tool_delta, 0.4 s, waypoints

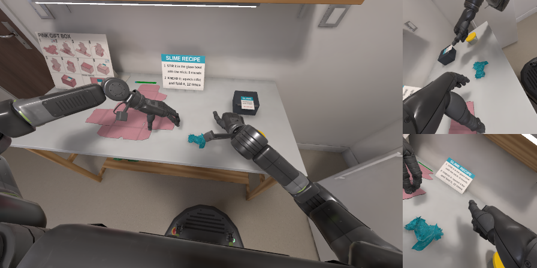R 85 448 346, -12 94 31, 2 -30 95, 0, tips 54 100 78, 23 46 56, 5 45 53, -12 42 47, -29 44 50. L -165 450 368, 1 100 0, -98 1 -22, 96, tips 15 13 123, 21 -106 124, 4 -106 126, -13 -107 122, -27 -103 103. Base. Head 7 50. Camera 1332, -1 81 58, 100 1 0

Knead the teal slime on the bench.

R386494451526490484500i500501499m500502499r500501499l500500500 L548365529498500538500t500505497i500495497m500495497r500495497l499493495 B500500500
